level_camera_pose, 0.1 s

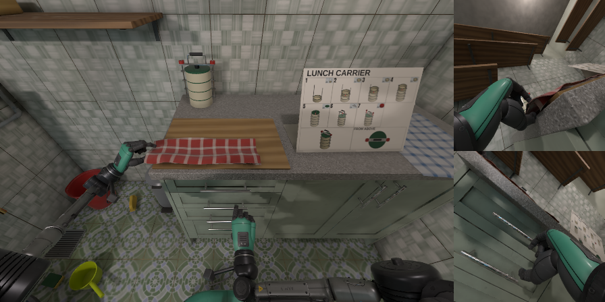R 37 602 275, 0 63 77, 0 -77 63, 31, tips 15 15 125, 15 78 125, 6 43 74, -10 40 66, -21 39 60. L -281 432 460, 74 23 64, -17 97 -15, 9, tips 12 -28 123, 16 -61 123, 7 -44 71, -10 -40 63, -21 -39 57. Base. Head 0 40. Camera 1363, 0 69 72, 100 0 0
R509651319500563577500423563031t500500500i500500500m500500500r500500500l500500500 L430608365574523564483597485009t500500500i500500500m500500500r500500500l500500500 B500500500 E500500

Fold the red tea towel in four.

Rt500501500 L431606365574522564483597485000t504495500i499500501l500499501
